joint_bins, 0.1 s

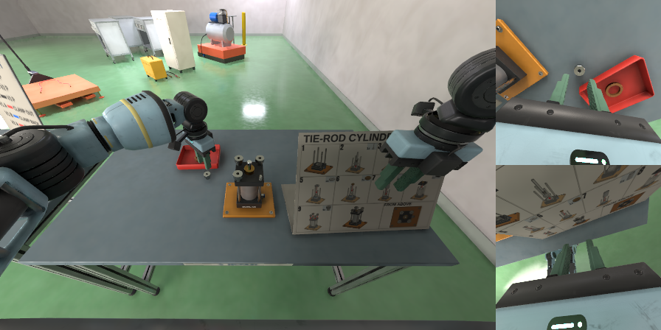R joints 124 65 -80 120 101 -103 -119, 417 -309 220, 1 1 -100, -9 -100 -1, 30. L joints 113 23 -90 68 88 -88 0, 618 159 88, 0 0 -100, 71 70 0, 36. Torso joints 414. Base. Head 0 45. Camera 191 1 503, 71 0 -71, 0 -100 0

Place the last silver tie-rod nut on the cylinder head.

128 128 128 128 128 128 128 70 127 128 128 126 128 129 128 83 128 128 128 128 128 128
